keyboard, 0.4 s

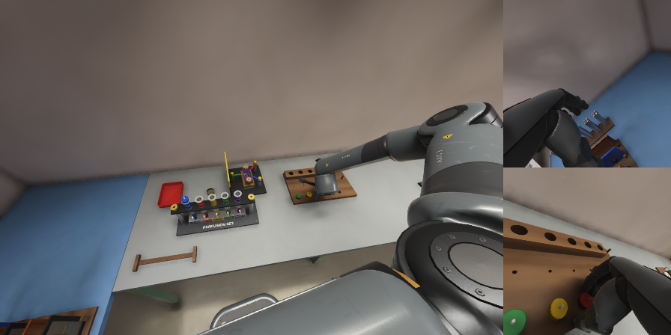R 323 687 461, 3 100 1, 59 -2 81, 36, tips 16 19 124, 26 70 124, 6 72 124, -13 40 66. L -663 365 25, -1 100 0, 100 1 7, 96, tips 17 13 122, 29 -106 123, 6 -107 125, -18 -107 121. Base. Head -17 48. Camera 720, 0 74 67, 100 0 0

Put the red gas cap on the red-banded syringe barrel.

R> x20 thumb 1 2 0 index 0 -6 1 middle 0 -5 0
